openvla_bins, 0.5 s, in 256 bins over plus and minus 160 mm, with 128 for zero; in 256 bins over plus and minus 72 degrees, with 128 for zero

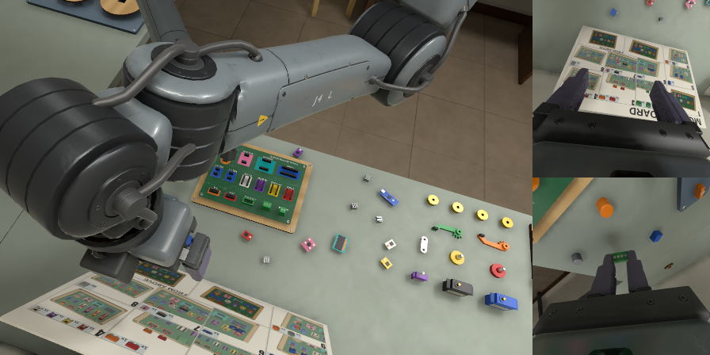R -196 -95 752, -66 24 71, -55 50 -67, 21. L -122 82 372, -8 44 89, 95 30 -6, 94. Base. Camera 703, 8 -45 -89

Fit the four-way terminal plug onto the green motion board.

191 165 100 59 158 142 0 128 128 128 128 128 128 255 128 128 128
